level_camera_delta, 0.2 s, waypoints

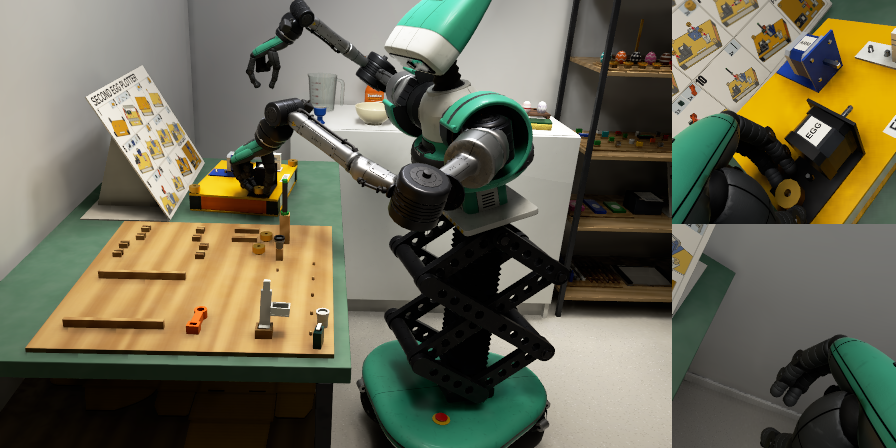R -194 325 1830, 0 100 0, -98 0 18, 26, tips 15 26 124, 24 68 125, 7 67 125, -10 40 66, -22 39 59. L -157 466 1337, 9 99 14, 86 0 -51, 24, tips 13 -25 124, 23 -66 125, 5 -62 124, -10 -43 56, -22 -41 52. Base. Camera 1378, 1 38 92, 100 -3 0

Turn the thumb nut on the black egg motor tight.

R500500500t500500500r500500500l500500500 L499497500500500500506t502501500i501499500m502492501r500502507l500502505 B500500500
